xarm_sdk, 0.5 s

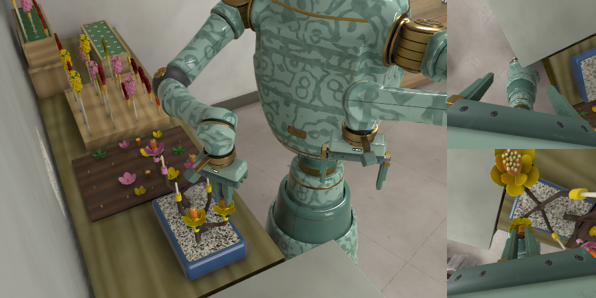R 459 -14 204, 0 1 -100, 12 -99 -1, 15. L 294 222 261, 0 0 -100, 41 -91 0, 110. Base. Camera 1011 473 949, -59 -51 -63, -62 79 -6
right.set_servo_cartesian([459.3, -13.8, 203.6, -179.7, 0.1, 7.1])
right.set_gripper_position(113)
left.set_servo_cartesian([294.0, 221.9, 261.2, -179.8, 0.0, 24.2])
left.set_gripper_position(850)
base.move(0.0, 0.0, 0.0)

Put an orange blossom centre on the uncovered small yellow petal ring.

right.set_servo_cartesian([459.6, -12.9, 200.5, -179.7, 0.2, 7.1])
right.set_gripper_position(222)
left.set_servo_cartesian([293.9, 221.7, 261.0, -179.7, 0.0, 24.2])
base.move(0.3, 0.1, 0.0)
